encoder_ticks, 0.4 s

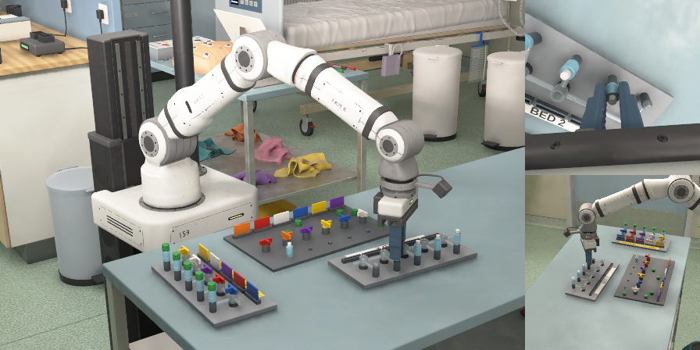R joints -7 48 67 0 65 -17, 728 86 914, 0 0 -100, 42 -91 0, 13. Torso joints 445. Base. Camera 1713 -1031 1604, -74 59 -34, 63 77 -3
1964,2589,2811,2047,2789,1850,13,445,0,0,2048

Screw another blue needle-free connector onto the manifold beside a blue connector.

1964,2591,2812,2045,2784,2403,0,445,0,0,2048
